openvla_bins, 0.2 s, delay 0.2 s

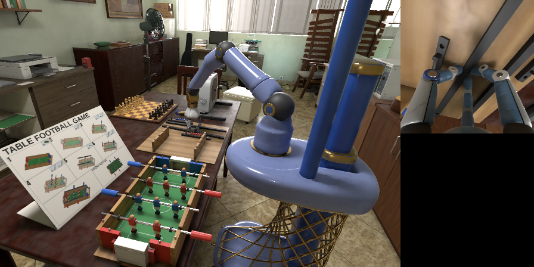R -49 -20 1356, -3 89 45, 36 -41 84, 18, tips 0 -19 146, 13 9 145, -13 9 145. Base. Camera 620, 3 -89 -45

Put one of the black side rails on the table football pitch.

129 104 116 128 128 128 0 128 130 128 128 128 129 127 128 129 128 128 128
